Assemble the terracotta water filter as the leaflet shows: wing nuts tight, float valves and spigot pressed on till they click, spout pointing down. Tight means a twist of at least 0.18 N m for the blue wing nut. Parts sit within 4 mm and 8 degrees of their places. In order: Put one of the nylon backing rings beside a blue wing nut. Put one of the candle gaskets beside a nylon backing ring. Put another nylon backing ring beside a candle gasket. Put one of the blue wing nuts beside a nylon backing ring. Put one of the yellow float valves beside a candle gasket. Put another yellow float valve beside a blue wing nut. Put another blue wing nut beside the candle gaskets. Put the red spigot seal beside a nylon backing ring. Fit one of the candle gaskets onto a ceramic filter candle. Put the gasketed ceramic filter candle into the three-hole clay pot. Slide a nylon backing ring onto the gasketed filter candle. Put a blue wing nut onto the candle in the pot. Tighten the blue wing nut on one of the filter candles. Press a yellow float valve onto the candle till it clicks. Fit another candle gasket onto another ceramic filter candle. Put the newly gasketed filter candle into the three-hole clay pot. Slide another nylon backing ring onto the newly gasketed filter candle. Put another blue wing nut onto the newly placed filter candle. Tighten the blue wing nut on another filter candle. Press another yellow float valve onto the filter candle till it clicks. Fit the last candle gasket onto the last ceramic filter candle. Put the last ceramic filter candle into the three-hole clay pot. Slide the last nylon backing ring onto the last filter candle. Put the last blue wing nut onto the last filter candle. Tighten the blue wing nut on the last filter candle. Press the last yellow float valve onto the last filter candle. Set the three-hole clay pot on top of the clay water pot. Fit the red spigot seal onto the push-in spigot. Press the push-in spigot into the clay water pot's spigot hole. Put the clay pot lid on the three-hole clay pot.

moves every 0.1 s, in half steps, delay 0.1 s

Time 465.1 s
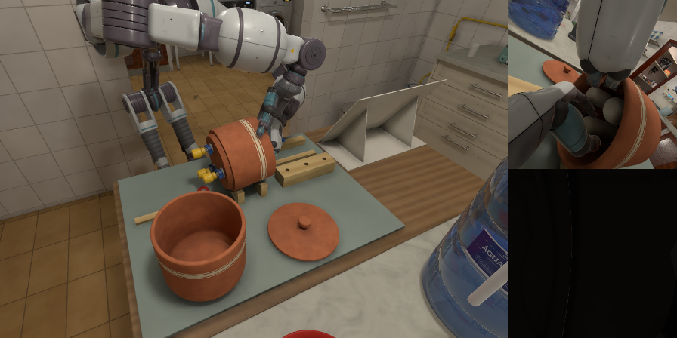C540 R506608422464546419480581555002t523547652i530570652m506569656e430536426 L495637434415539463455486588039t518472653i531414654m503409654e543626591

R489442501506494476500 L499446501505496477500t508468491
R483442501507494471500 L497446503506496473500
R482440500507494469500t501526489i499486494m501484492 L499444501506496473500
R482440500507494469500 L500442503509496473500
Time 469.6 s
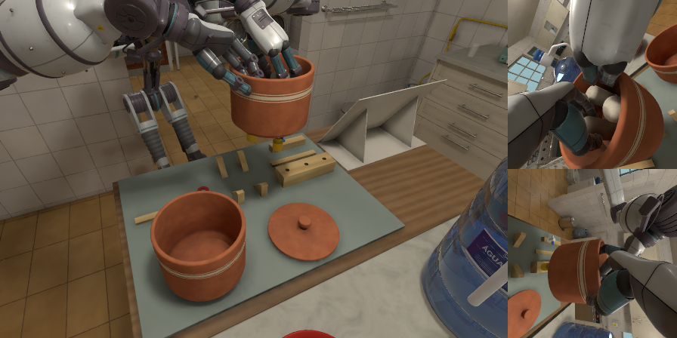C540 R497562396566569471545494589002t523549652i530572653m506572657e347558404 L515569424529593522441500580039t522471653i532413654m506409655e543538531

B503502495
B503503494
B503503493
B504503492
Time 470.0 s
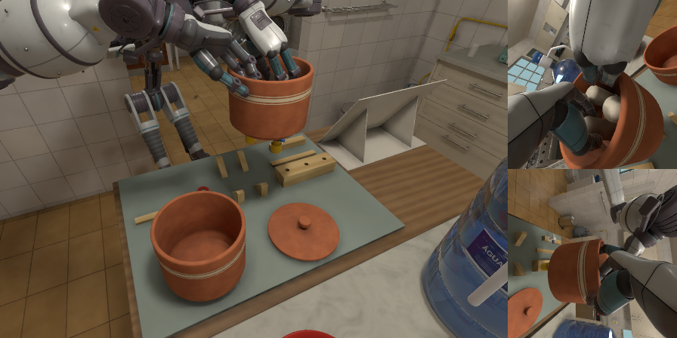C540 R495562394566569470546494588002t523549652i530572653m506572657e346558405 L514570422529593521442500581039t522471653i532413654m506409655e543538528

B504503492
B504503492
B504503492
B505503492
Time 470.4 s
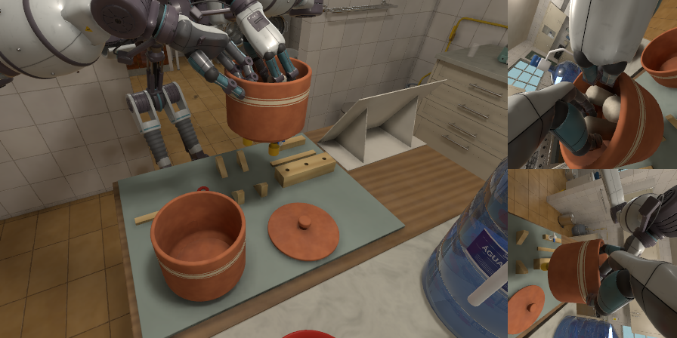C540 R493562391565569469548494587002t523549652i530572653m506572657e344558406 L513570419530593521444500583039t522471653i532413654m506409655e544538524

B505503492
B504503491
B504504491
B505504491
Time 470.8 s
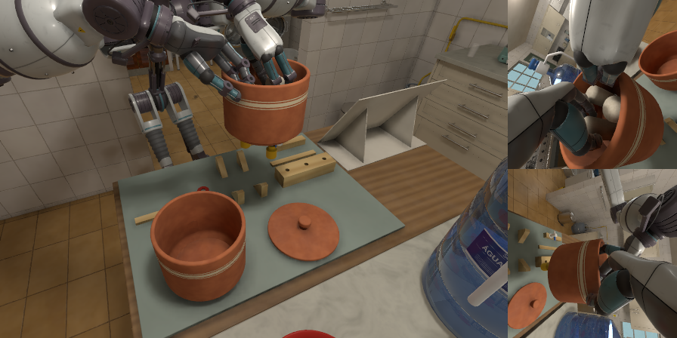C540 R491562388564569467550494586002t523549652i530572653m506572657e342558406 L511570416530593520446500584039t522471653i532413654m506409655e545538520

Lt499470490m501515494 B505504491
B504503491
B504503492
B504503492
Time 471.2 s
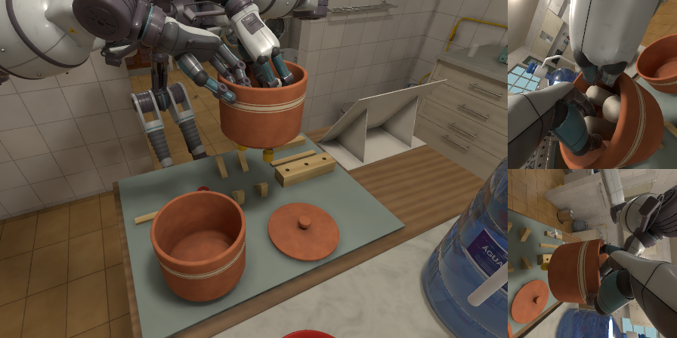C540 R489562385563569465553494585002t523549652i530572653m506572657e340558407 L510570412531593519448500585039t522471653i532413654m505409655e546538516

L498492506 B504503492
B504503493
B504503494
B504502494
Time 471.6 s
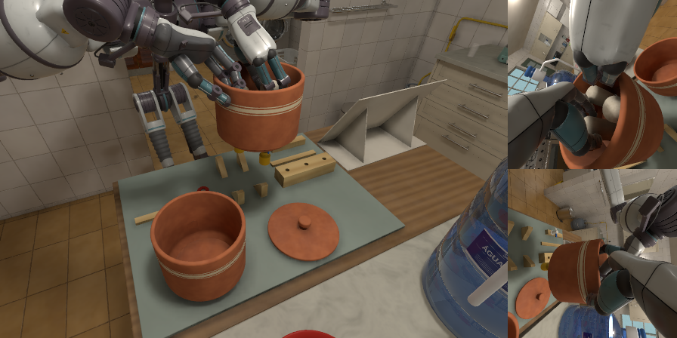C540 R487562383563569464555494584002t523549652i530572653m506572657e339558408 L508570409531593518450500586039t522471653i532413654m505409655e547539512

B503502494
B503502494
B502502495
B502502496
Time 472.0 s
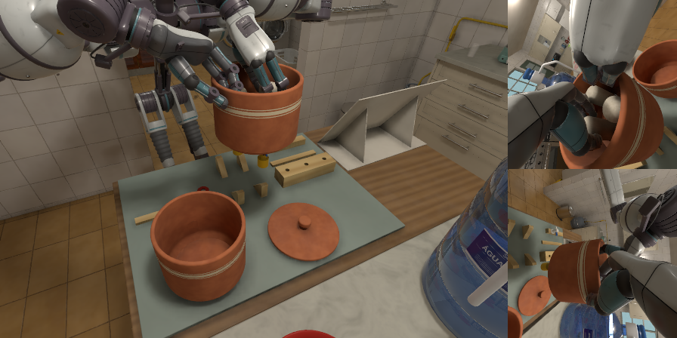C540 R485563381562569463556494583002t523549652i530572653m506572657e338558408 L507570407531593518451500587039t522471653i532413654m505409655e548539509

B502501497
B502501497
hold
B500501499
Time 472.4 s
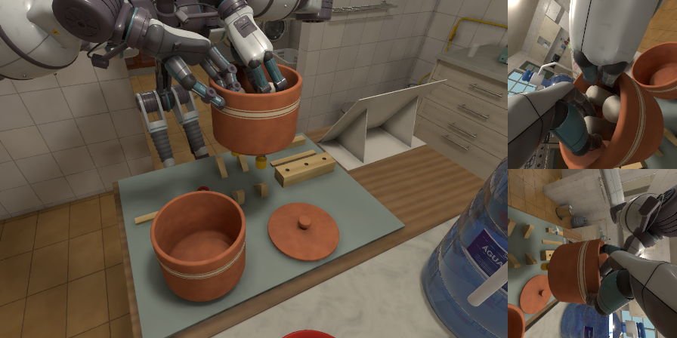C540 R484562380562569462557494582002t523549652i530572653m506572657e337558409 L506569406532593518452500588039t522471653i532413654m505409655e548539507

hold
Lt498471491m502515494
B501500499
B501500498
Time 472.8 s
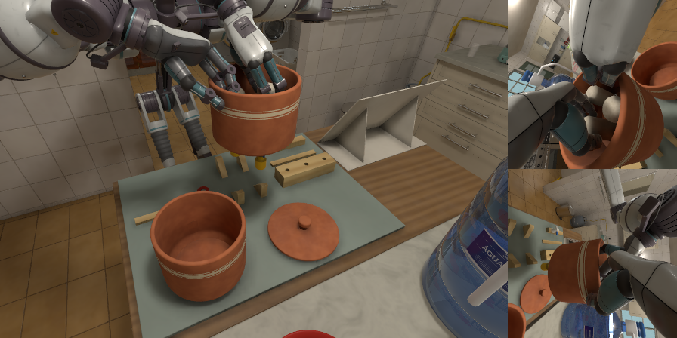C540 R484562380561569462557494582002t523549652i530572653m506572657e337558409 L506569406532593518452500588039t522471653i532413654m506409655e548539507

B502501497
B502502496
B502502496
B502502495
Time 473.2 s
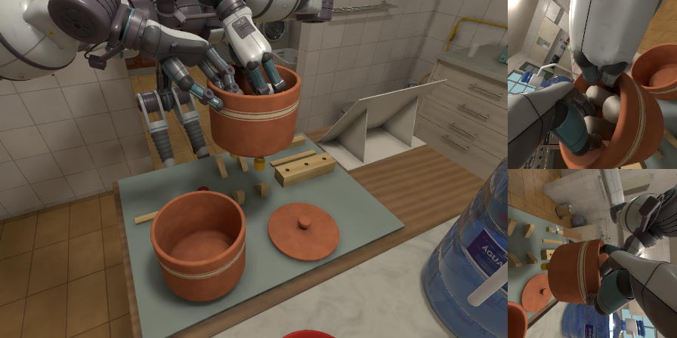C540 R483563379561569462558494582002t523549652i530572653m506572657e336558409 L505570404532593517453500588039t522471653i532413654m506409655e548539506

B503502495
B503502494
B503502494
B504503493
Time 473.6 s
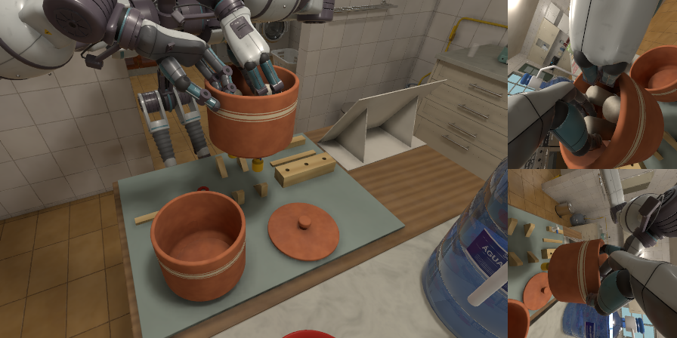C540 R482562378561569461559494581002t523549652i530572653m506572657e335558410 L504569403532593517454500589039t522471653i532413654m506409655e549538503

B504503493
B504503492
B504503492
B505503491
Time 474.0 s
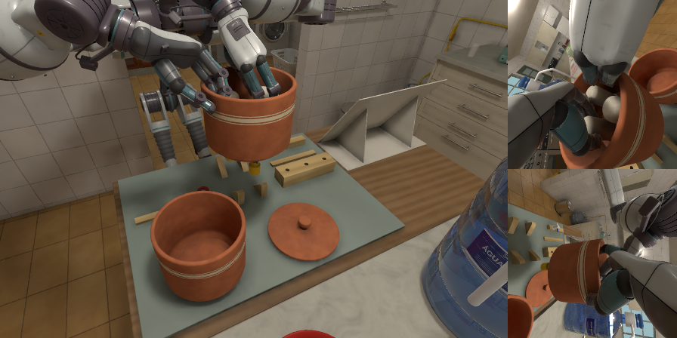C540 R480562375560569460560494579002t523549652i530572653m506572657e334558411 L503570400532593516456500590039t522471653i532413654m506409655e549539499

B505503491
B504503491
B504504492
B504504492
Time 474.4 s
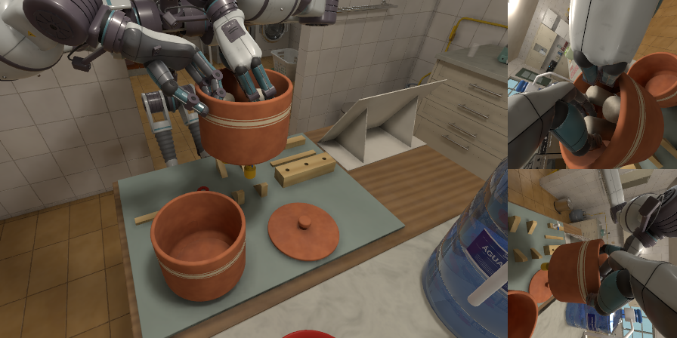C540 R477562372559569458562494578002t523549652i530572653m506572657e332558412 L500570397533593515458500591039t522471653i532413654m506409655e550538495

B505504492
B505503491
B505503491
B504503492
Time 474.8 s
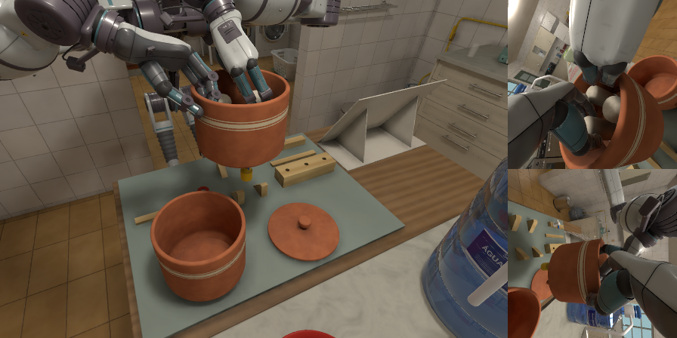C540 R475562370558569457564494576002t523549652i530572653m506572657e331558413 L499569394533593515460500592039t522471653i532413654m506409655e550538491

B504503493
B504503493
B504503493
B503502493
